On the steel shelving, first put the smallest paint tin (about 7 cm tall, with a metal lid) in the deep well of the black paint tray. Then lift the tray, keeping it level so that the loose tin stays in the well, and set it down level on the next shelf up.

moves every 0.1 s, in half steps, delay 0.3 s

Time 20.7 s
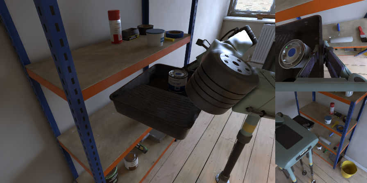C533 R545582407430565530557526578008e537539314

R452414532
R441428542498502504500e498494521
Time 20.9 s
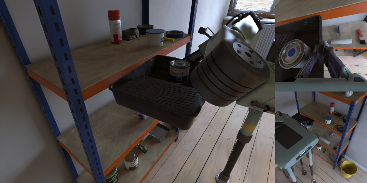C533 R545568407430565528556526579008e539534313

R433440550498504504500e491510533
R427456556
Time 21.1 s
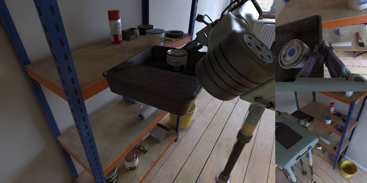C533 R540558409430565528556526579008e540531313

R422468561499502502500
R419480564498502504500
